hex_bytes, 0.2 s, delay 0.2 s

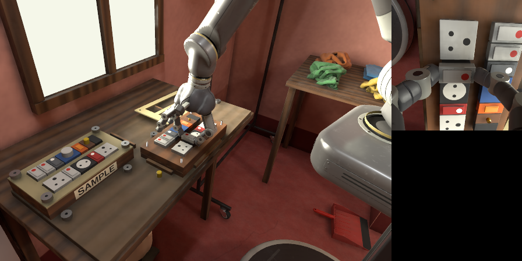R 14 472 662, -8 100 4, -85 -9 51, 40, tips 0 -33 175, 30 94 176, 0 30 177, -30 95 176. Camera 566, 4 57 82, 100 -7 0

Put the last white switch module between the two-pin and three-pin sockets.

7FD800830800800800D67800800800800800800800800800800800800
